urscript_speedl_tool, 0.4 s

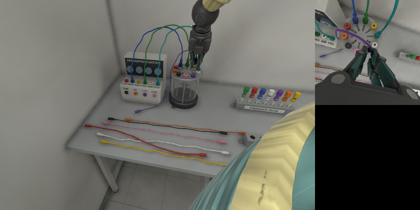R 172 317 662, 8 93 37, 98 0 -21, 12. Base. Camera 602, -1 66 75, 100 1 0

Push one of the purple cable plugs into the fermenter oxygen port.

speedl(in_tool([-0.034, 0.000, 0.074, 0.01, 0.00, 0.00]), a=5)
rq_move(255)
set_base([0.000, 0.000, 0.000])
